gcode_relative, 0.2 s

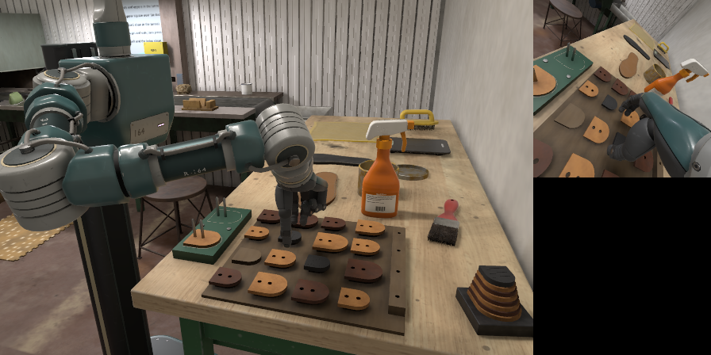R 538 -118 979, -1 0 -100, -13 99 0, 66, tips 15 6 125, 24 87 126, 6 87 125, -10 40 66, -21 39 59. Camera 781 -703 1314, -42 84 -35, 90 44 -3

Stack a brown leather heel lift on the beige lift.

G91 G1 X46.1 Y3.8 Z-11.1 A0.0 B0.0 C0.0 S66.3
